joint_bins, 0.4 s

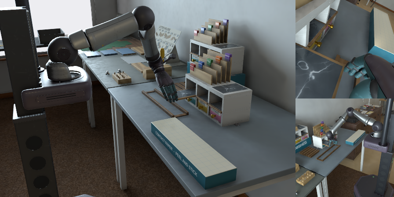R joints 2 72 45 82 95 -82 -10, 588 115 69, 25 0 -97, -6 -100 -2, 76, tips 14 3 125, 20 93 126, 4 94 125, -12 95 121, -28 96 107. Torso joints 716. Base. Camera -43 -1217 630, 33 87 -36, 93 -36 -3

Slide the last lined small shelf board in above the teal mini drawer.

122 136 123 105 115 134 128 210 128 129 128 128 128 128 128 127 128 128 128 128 128 128 128 128 128 128 128
